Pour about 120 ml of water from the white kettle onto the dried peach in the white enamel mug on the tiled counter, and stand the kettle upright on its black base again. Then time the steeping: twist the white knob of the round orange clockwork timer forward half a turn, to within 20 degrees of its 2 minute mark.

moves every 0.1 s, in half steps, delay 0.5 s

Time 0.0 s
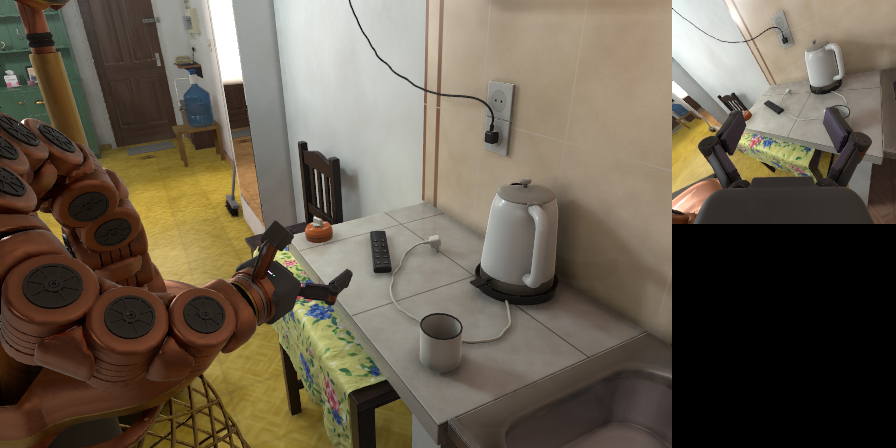C525 R491578394556507582575536445096e409539354

hold
R505502503
R515504507497504501494
R529508513493508503500
R545512523492512505490
R563518532490516505500
R579522539486520508489
R588524545483524508500
R592526550483526508488
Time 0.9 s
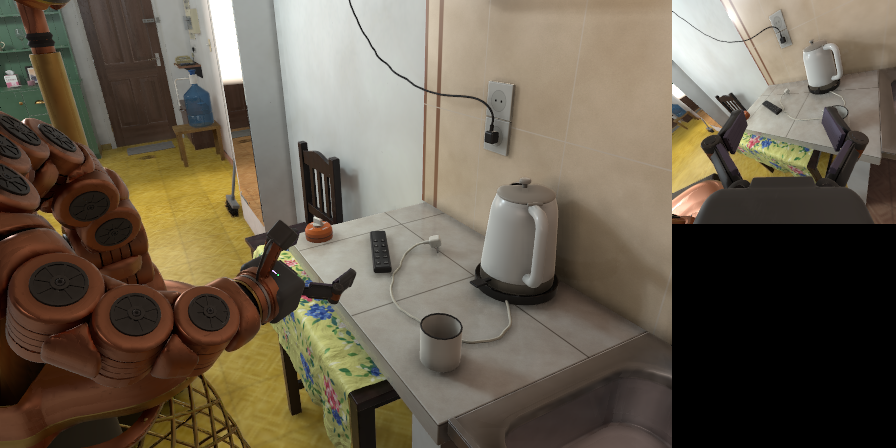C525 R494579395558509581574536443090e410539355

R591526551483526508500
R592530552480526509488
R591530551480528509500
R590528553480530509488
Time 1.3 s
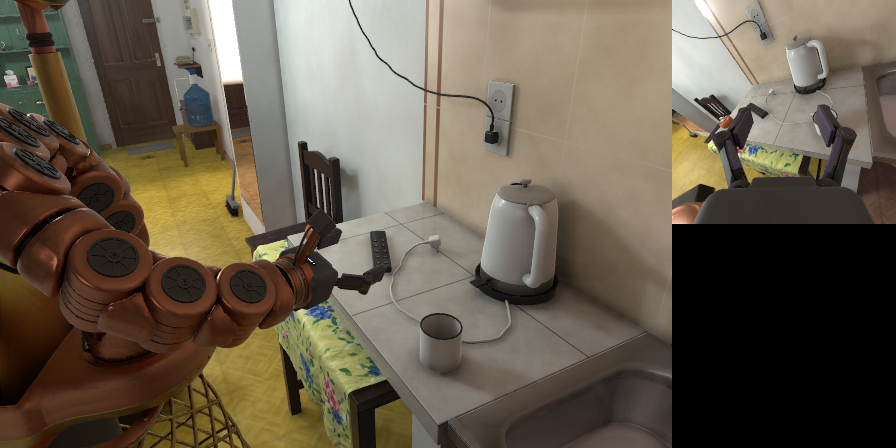C525 R507583402566517573566534433077e416538360

R585524553480528509500
R577522550483526508500
R569522548484524507495
R567524544484526507500
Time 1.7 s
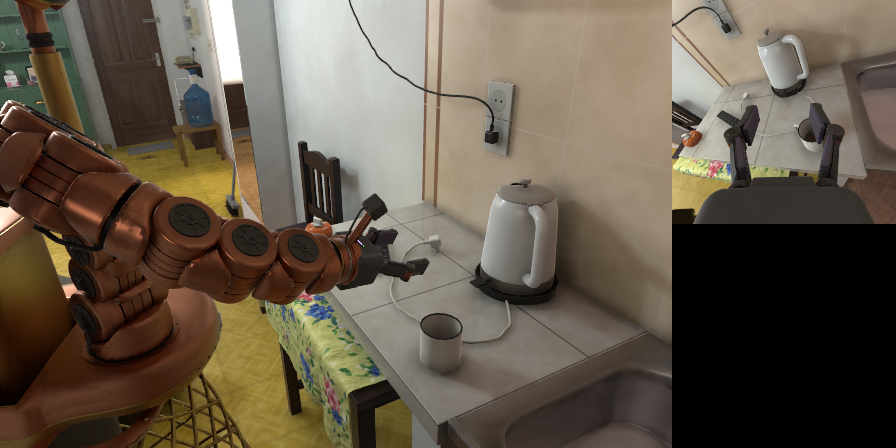C525 R526589413575530559552529419062e427538368

R569526545483526508496e565524562
R571528549483526508500e579504582
R576526552481526507500e590486605
R582524553481528507500e594480626
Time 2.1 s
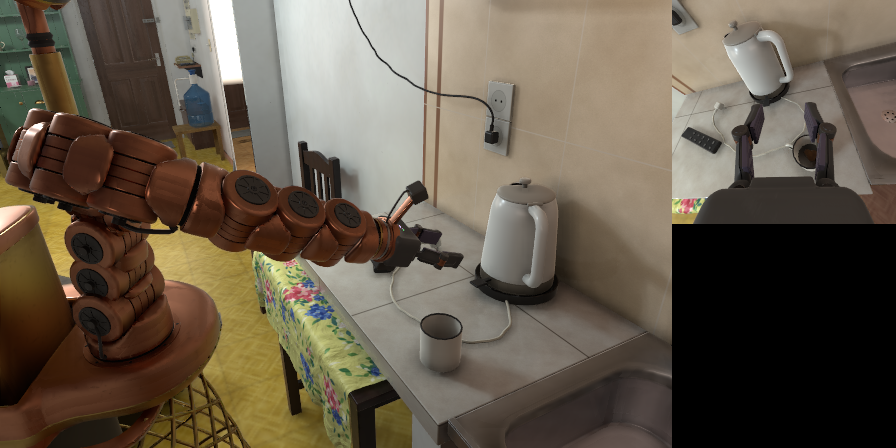C525 R543595424582541541536521409052e440540378

R581524555479530508500e593480647
R573524552480528506500e583486648
R561518545483524504500
R547514534489518503500
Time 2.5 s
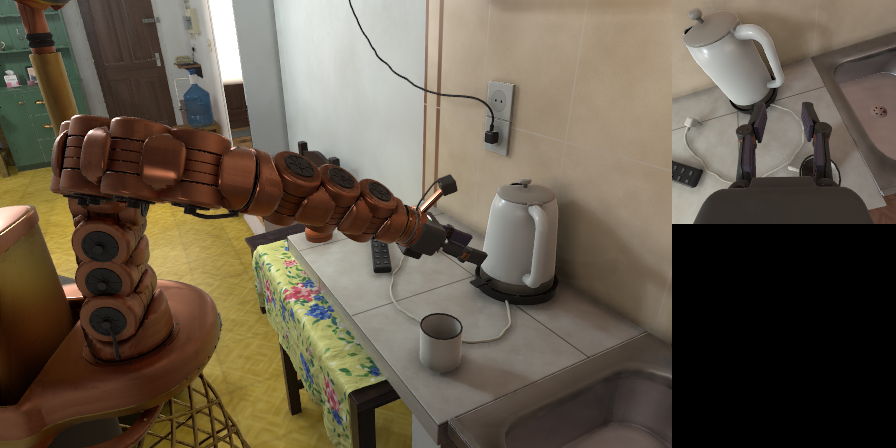C525 R557601434584550523519512403046e454543391

R532508524492512502500
R518502513494508501500
R510498506
R502498504
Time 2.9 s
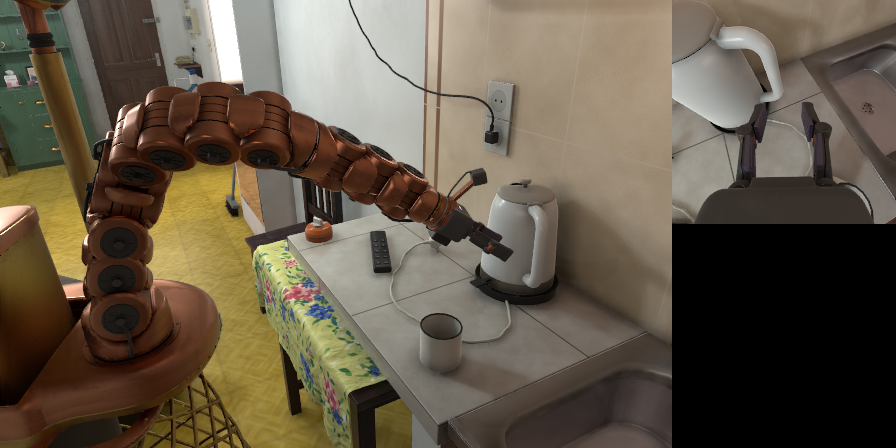C525 R573606444583556500501499400046e473539419

hold
hold
R507504500
R517512499
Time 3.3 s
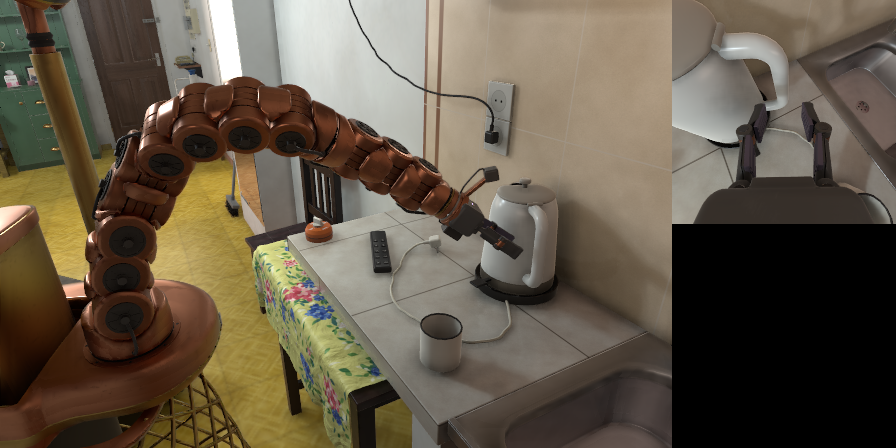C525 R579608448581558491493494400046e480539435

R530524497
R538530495
R546534493
R549532493
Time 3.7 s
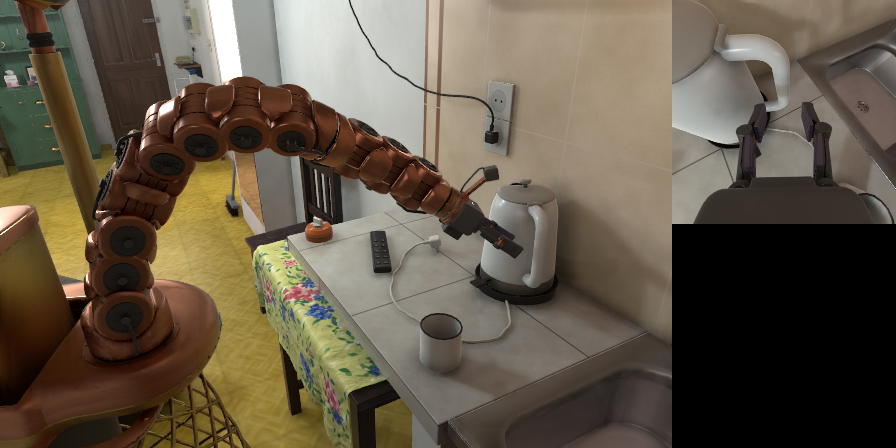C525 R579608449581557491493494400046e481539436

R544532494501500498500
R539524494501500498460
R526516495499500497460
R518514497498500499460
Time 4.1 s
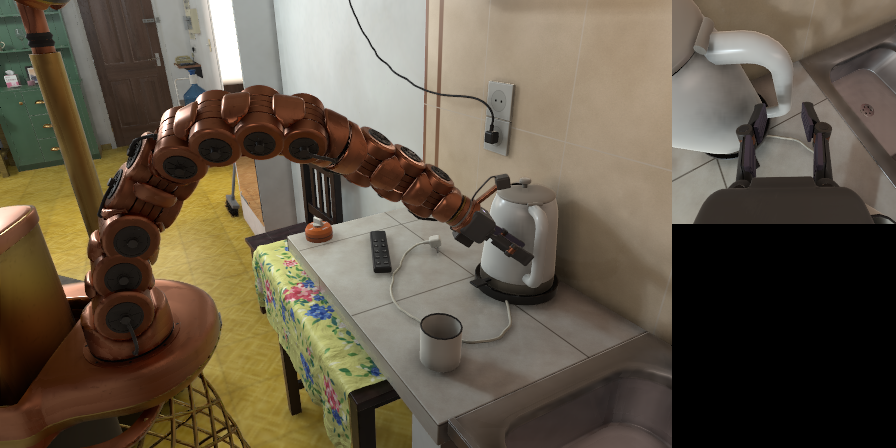C525 R586613448581558491493494400046e485543439

R508504498501500498462
hold
hold
hold
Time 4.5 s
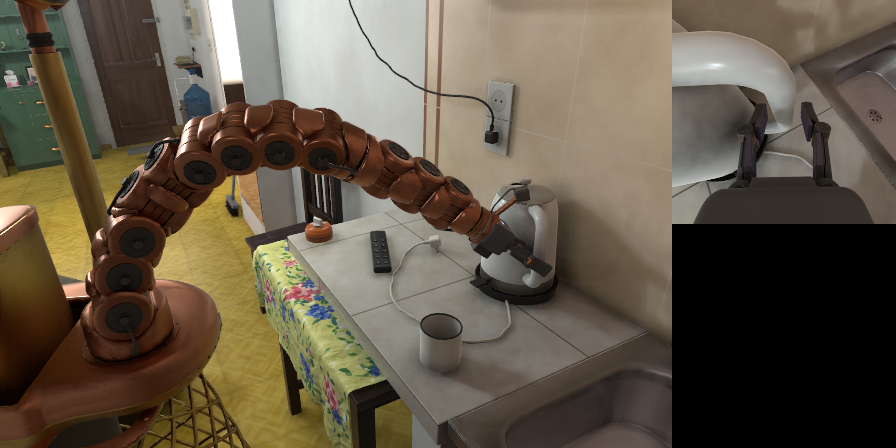C525 R594619447581558491493494400041e492550442

hold
hold
R501490498
R501482498
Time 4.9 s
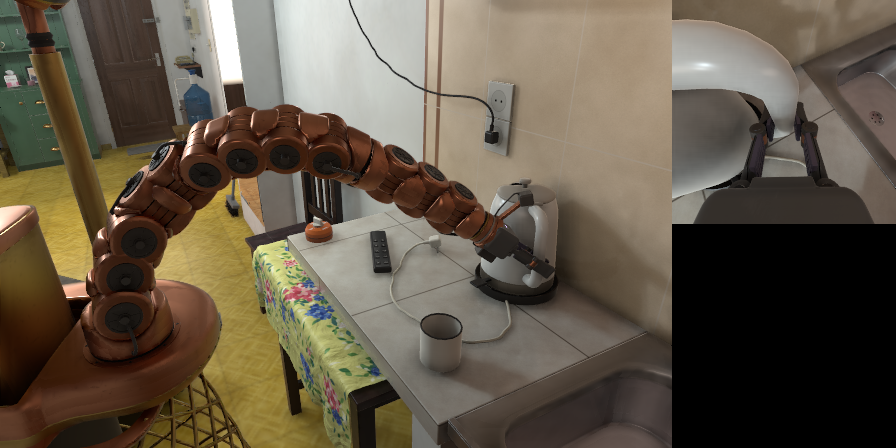C525 R596621447582557491493494400022e494553443

R500466500
R499454502
R497448501
R497446498
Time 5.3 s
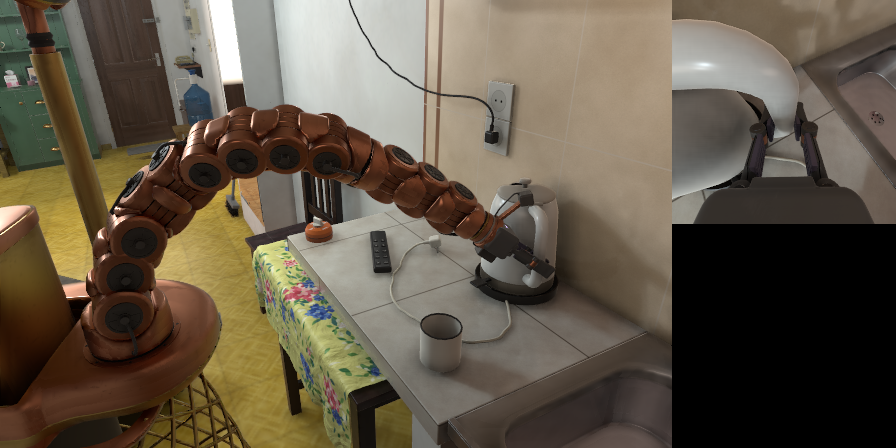C525 R596621447582557491493494400022e494553443

R498456499
R497470501
hold
hold
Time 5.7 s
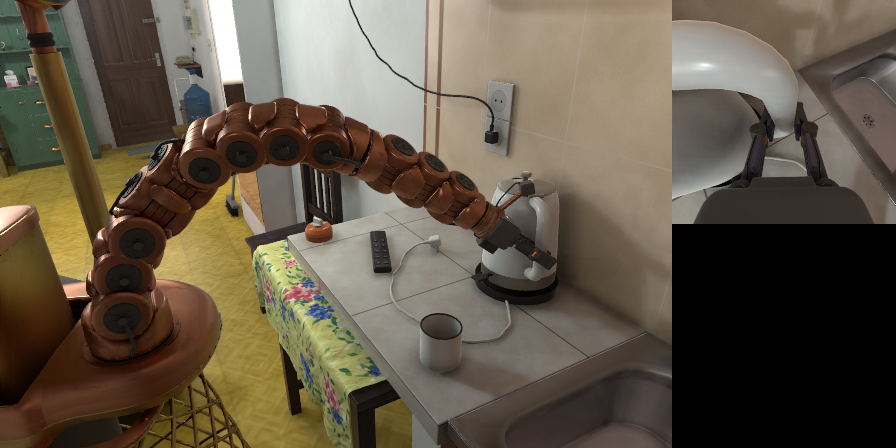C525 R596615447581557489494491401022e494549444

R497496501
R498494499510500499500
R497494501512500500500
R496496500513500498500
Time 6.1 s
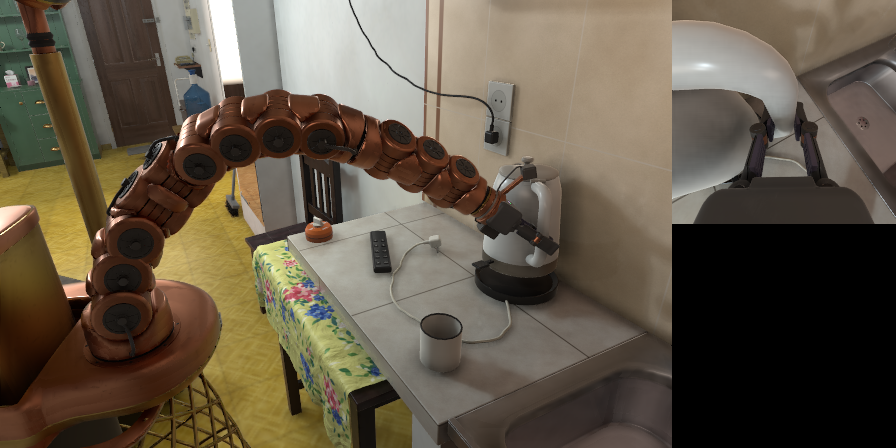C525 R596608447581557489493491401022e492544444

hold
hold
R497494501
hold
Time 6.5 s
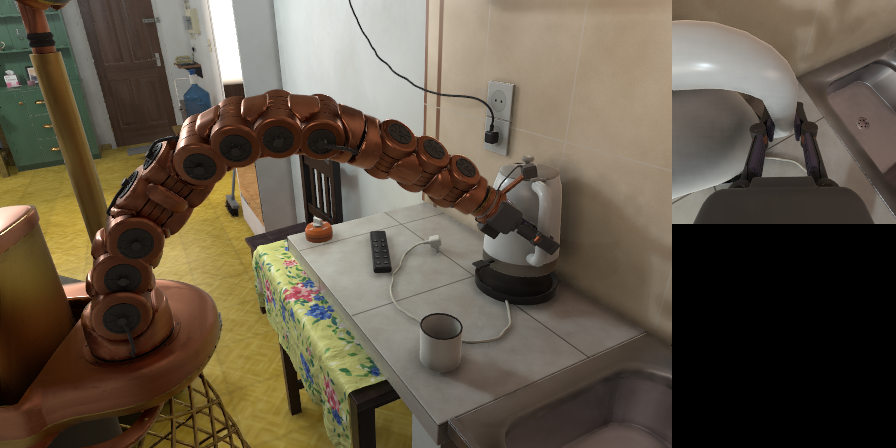C525 R596608447581557490493492401022e492544444

R497494501510500499500
hold
hold
R496496500
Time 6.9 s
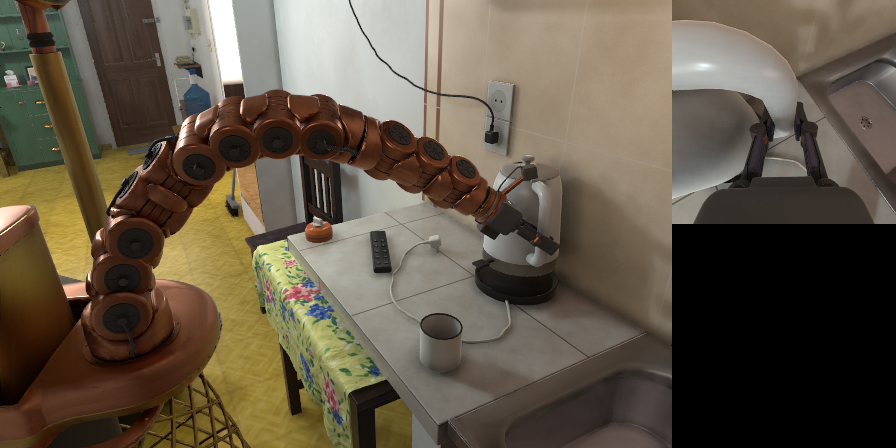C525 R596608447582557491493493400022e492544443

hold
hold
R492492497
R487490494507504500500
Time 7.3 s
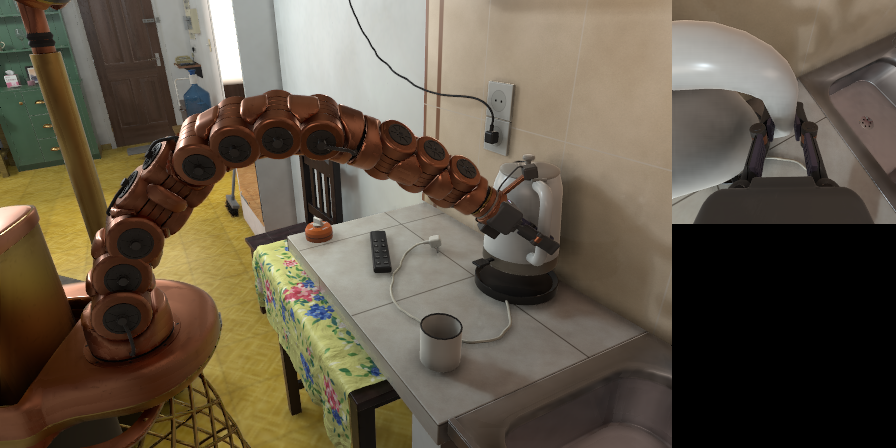C525 R596608447582557491493494400022e492544443

R479484489507506500500
R472480485507508500500
R461474476507510500500
R451470472504514500500
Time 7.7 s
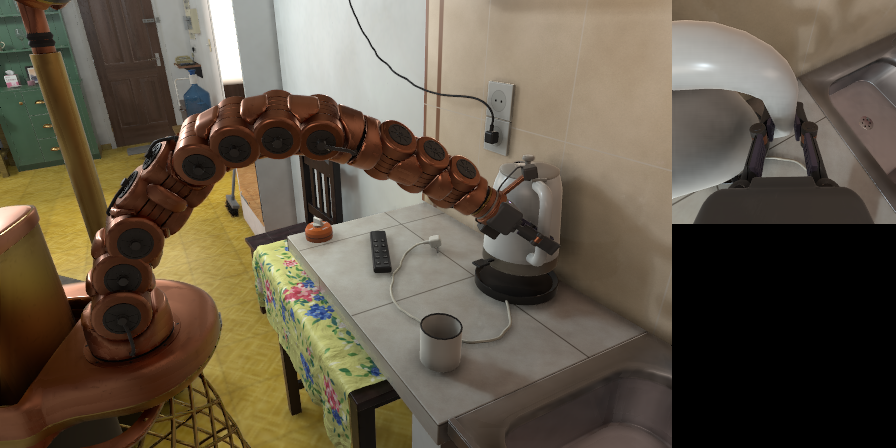C525 R596608447582557491493494400022e492544443

R442466469503518502500e462456500
R436460463502520501500e457454501
R426456456502520501500e450452493
R422452454501522503500e449452487
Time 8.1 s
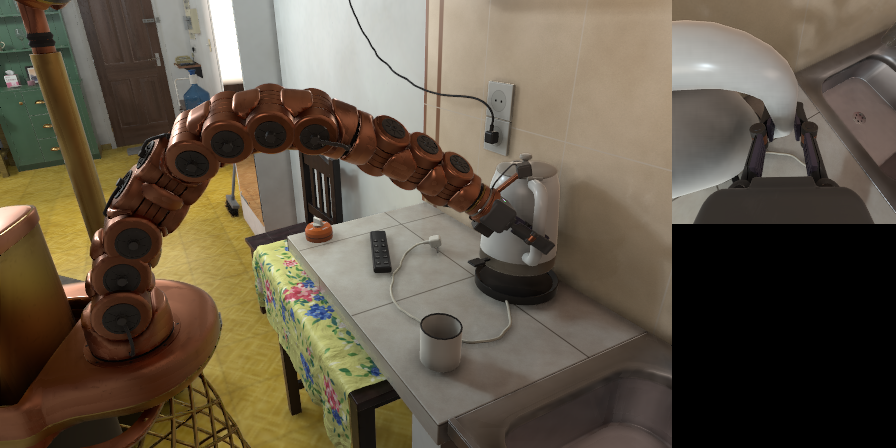C525 R592605444581557487489493401022e489542442

R420450451498524503500e449454487
R418452454498524503500e449458487
R418452454496524502500e452460487
R417448451495524504500e452462487
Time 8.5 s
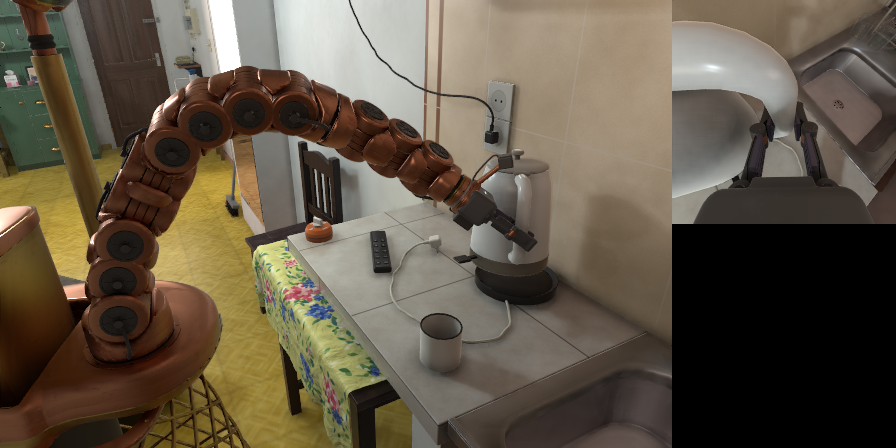C525 R580599437578557475478488403022e481533443

R417454456494522506500e455466489
R416454453491522506500e457468490
R415456452490522508500e461472490
R416460453490522508500e466476491
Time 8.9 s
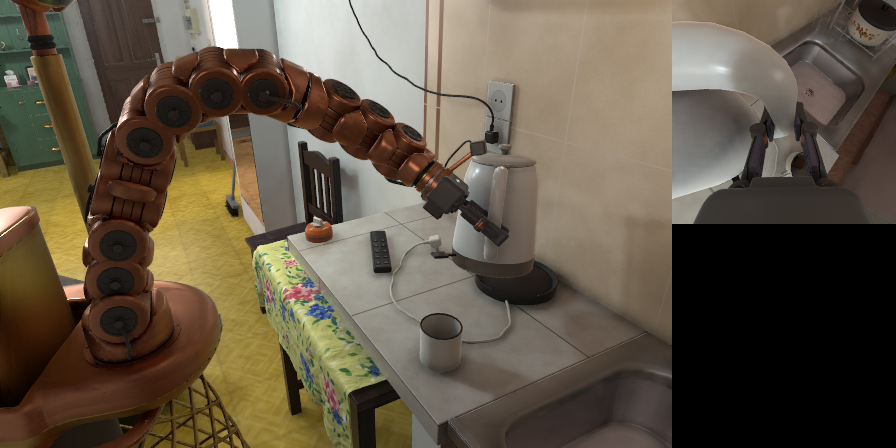C525 R564590427571557458463480409022e470524442

R416462453488522509500e469480493
R417466451486520510500e474482493
R419474452484520514500e480488495
R421480453484520514500e487492494
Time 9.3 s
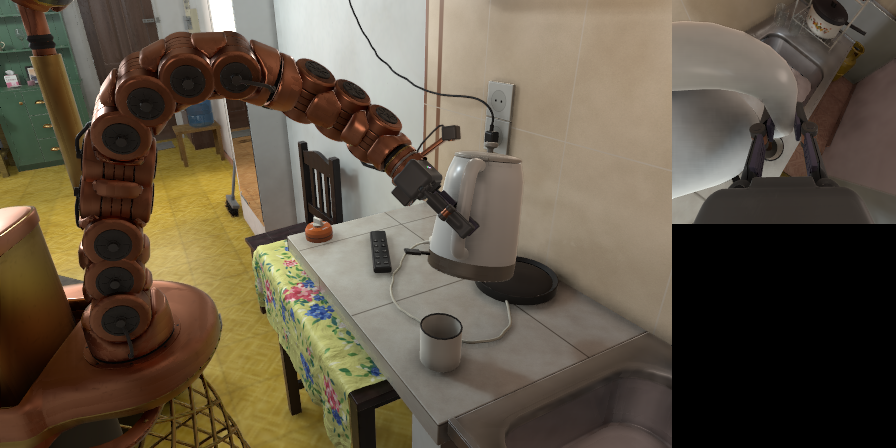C525 R547581417559556442451467419022e460517440

R423488457485518517500e491496495
R424494455484518518500e496502495
R429500456484518518500e502508497
R437506461484514518500e511512497
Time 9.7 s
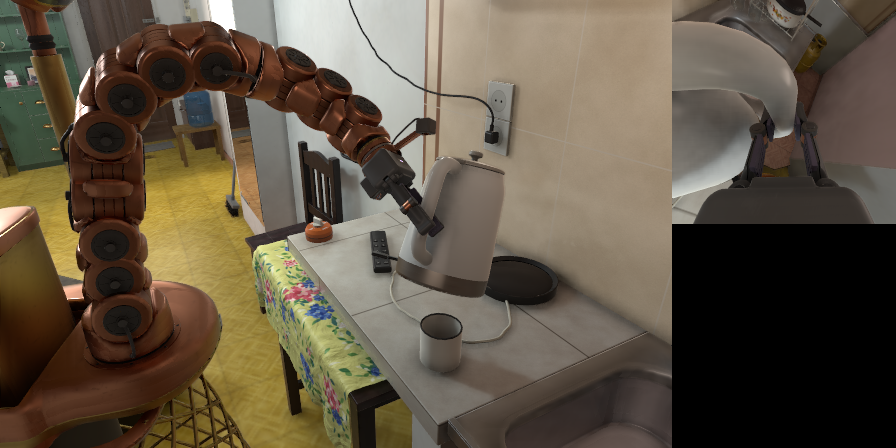C525 R530575407543552427445451432022e452513440

R446510466485512521500e519516500
R456514475485510521500e526520504
R468516483486508519500e533524511
R479516489487506518500e537524528
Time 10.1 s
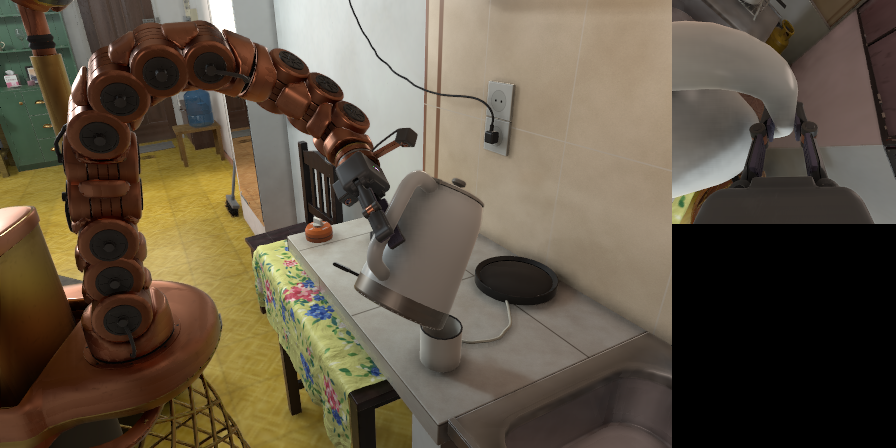C525 R514573397525545414446433449022e450513439

R488516493488504519500e539524540
R497512498489502517500e539526536
R504508505492500514500e535526524
R507506507494500510500e532524520
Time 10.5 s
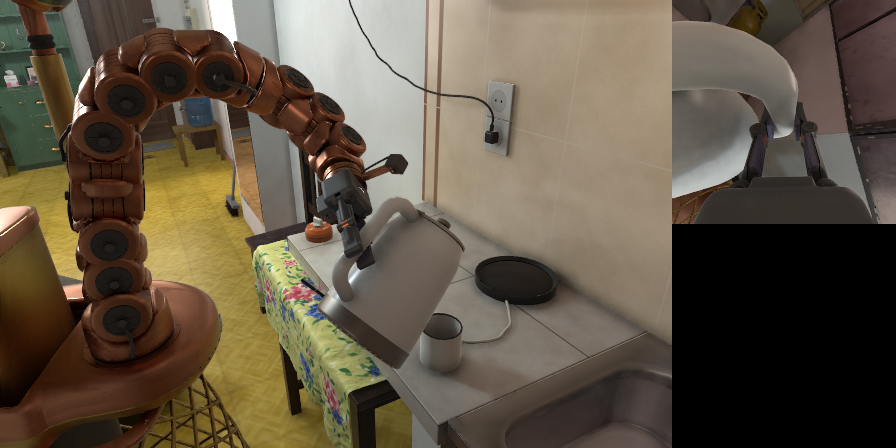C525 R504576390510535407455418464022e453516440

R509504508493500507500e529520522
R507502507494498506500e523516524
R506500506495498504500
R502498504
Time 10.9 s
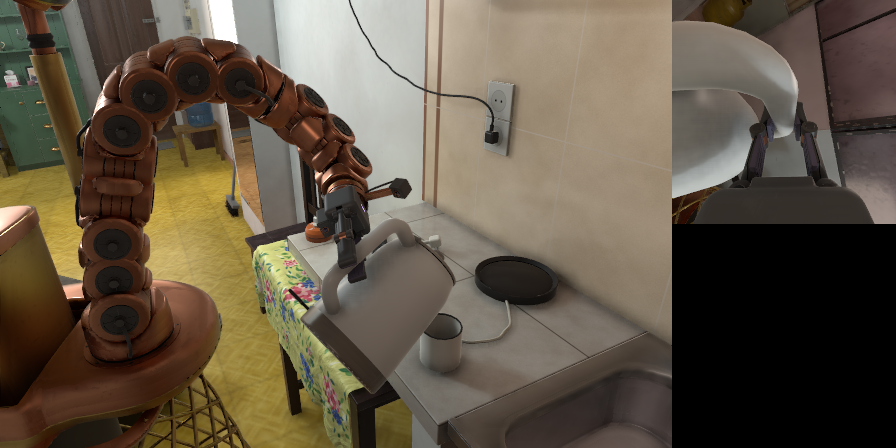C525 R502580389502526404466409475022e459521447

R501496503499500502500
R499496502
R500496500498500499500
hold
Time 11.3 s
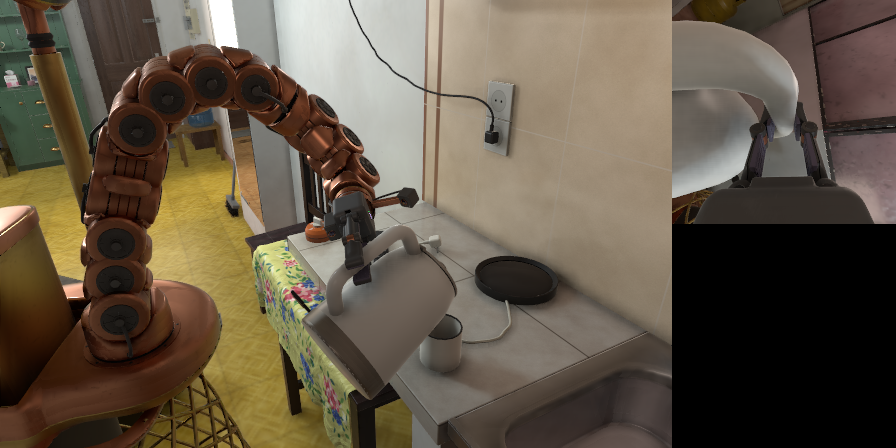C525 R505582391501521402472406480022e464525452

hold
R499496502500500500500
hold
hold
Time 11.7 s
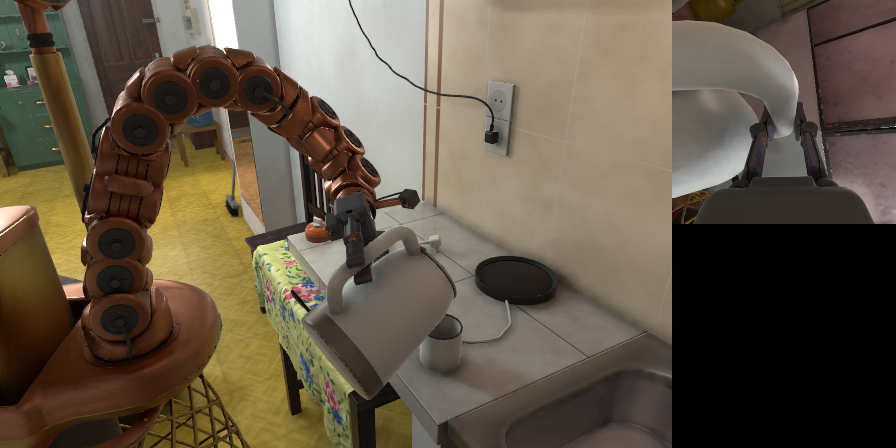C525 R505582391501519402473406481022e465526453

R498496499
hold
hold
hold
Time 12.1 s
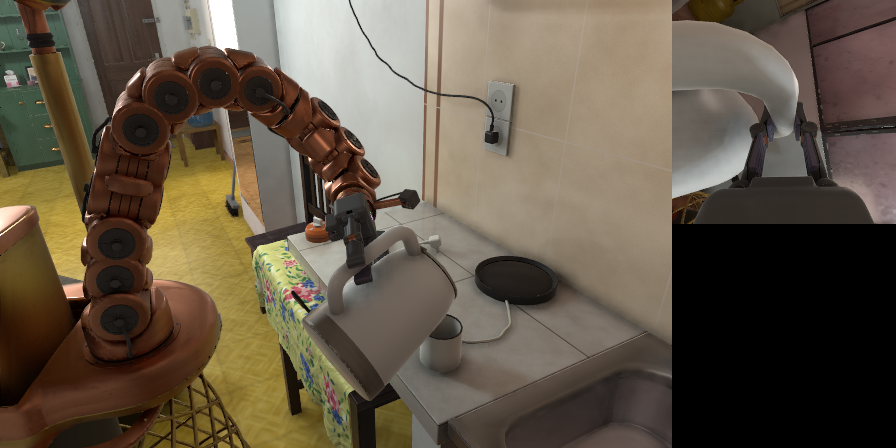C525 R505582391501519402473406482022e465526453

hold
hold
hold
hold
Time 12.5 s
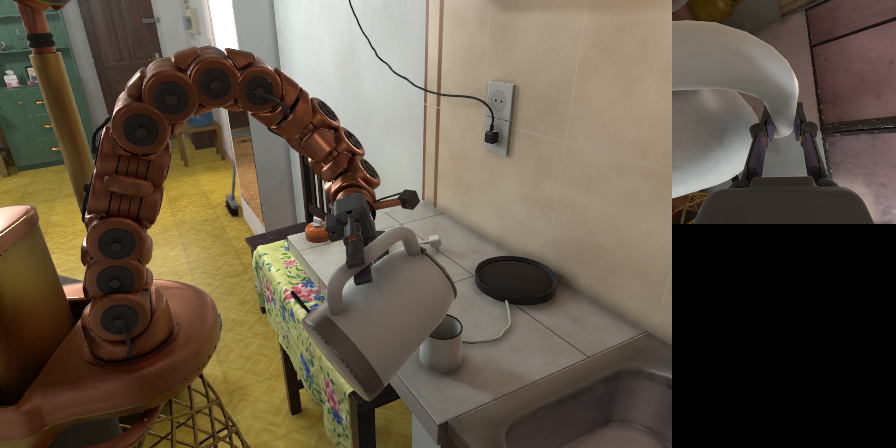C525 R505582391501519402473406482022e465527453

hold
hold
hold
hold
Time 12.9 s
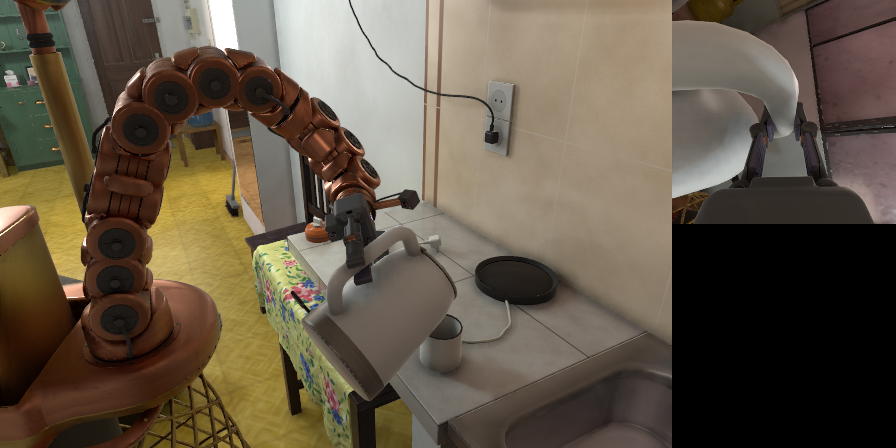C525 R505582391501519402473406482022e465526453

hold
hold
hold
hold
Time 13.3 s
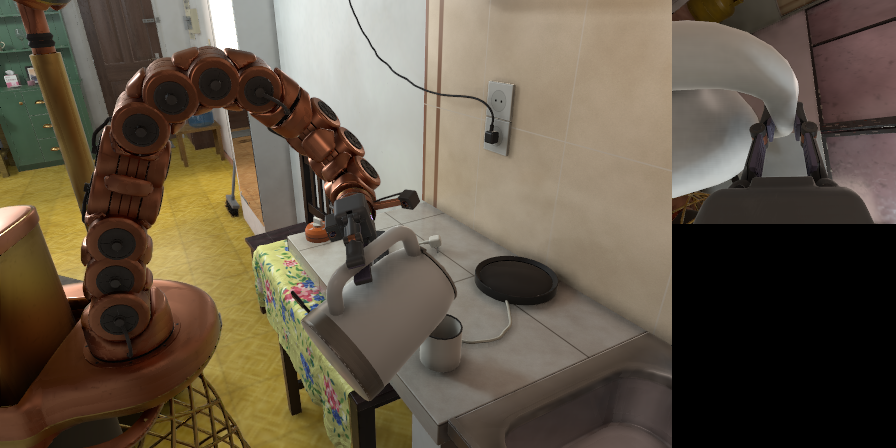C525 R505582391501519402473406482022e465527453

hold
hold
hold
hold
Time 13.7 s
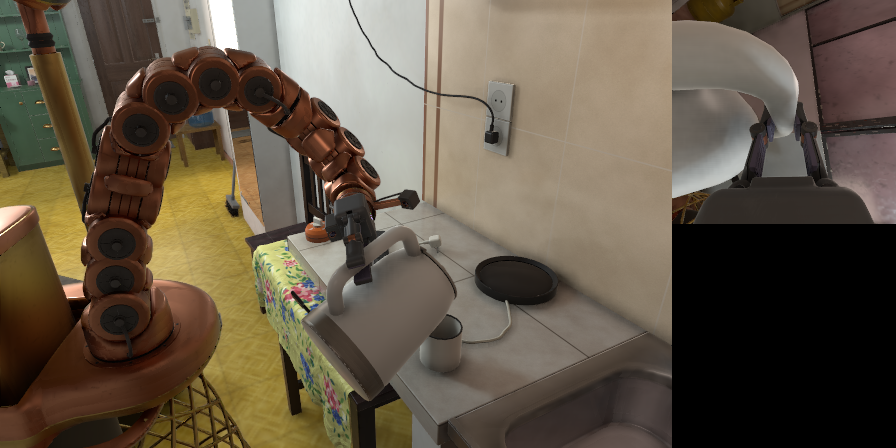C525 R505582391501519402473406482022e465527453

hold
hold
hold
hold
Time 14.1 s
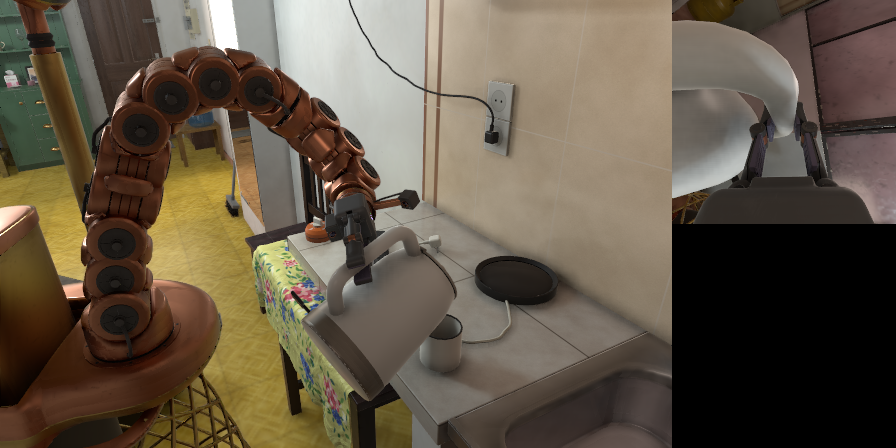C525 R505582391501519402473406482022e465527453

hold
hold
hold
hold
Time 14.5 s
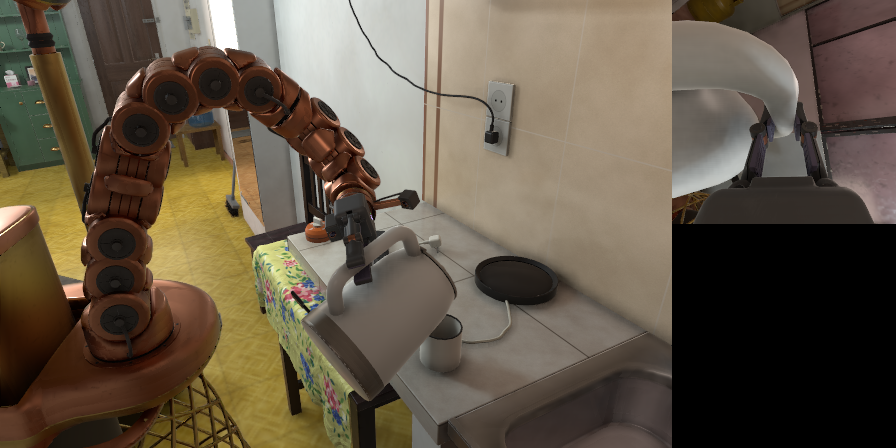C525 R505582391501519402473406482022e465527453

hold
hold
hold
hold
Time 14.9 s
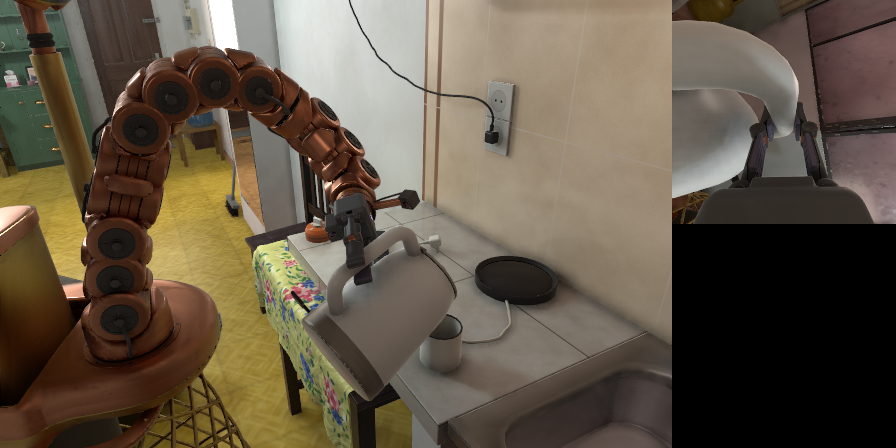C525 R505582391501519402473406482022e465526453

hold
hold
hold
hold
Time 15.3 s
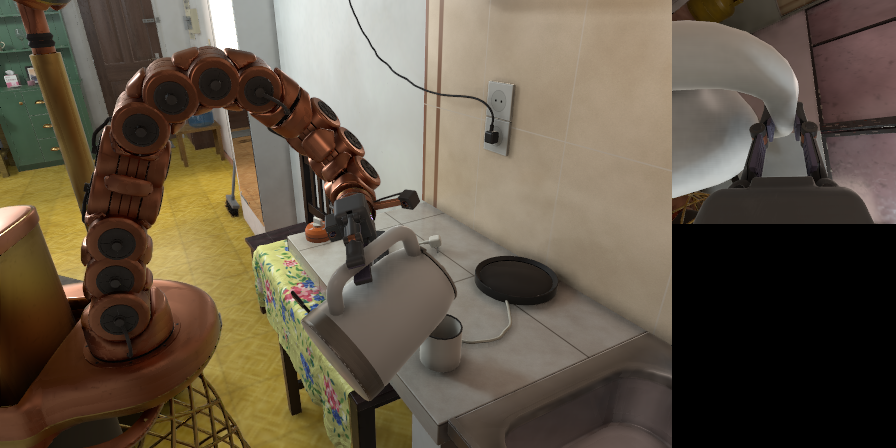C525 R505582391501519402473406482022e465527453

hold
hold
hold
R501496503499500502500
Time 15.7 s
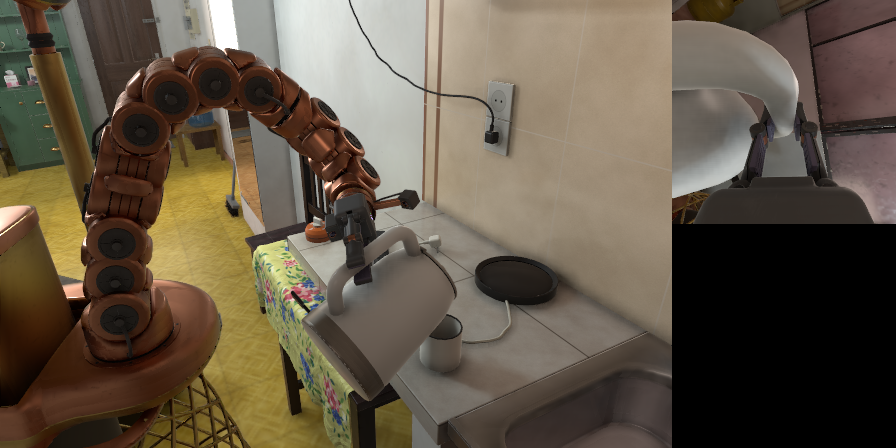C525 R505582391501519402473406482022e465527453

R504496505498500503500
R507498507494500506500
R511498509493498507500
R516498512492498509500
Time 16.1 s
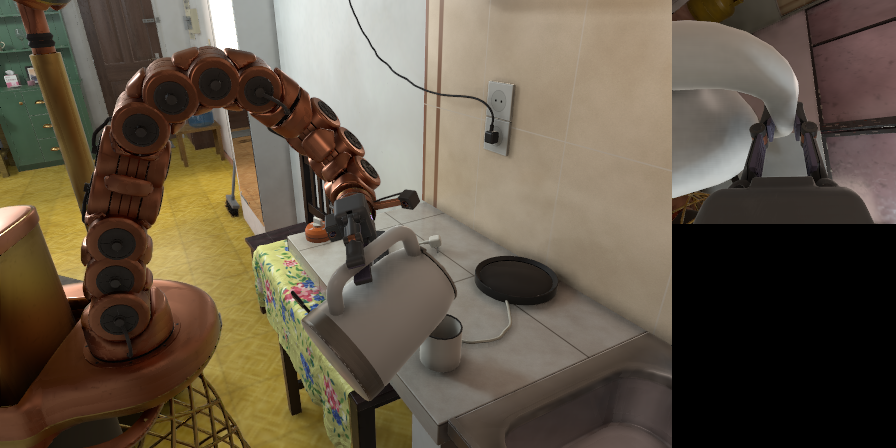C525 R505582391501519402473406482022e465527453

R518494513494500510500
R518494513491500511500
R518492513491498511500
R517492511491498511500e514516527
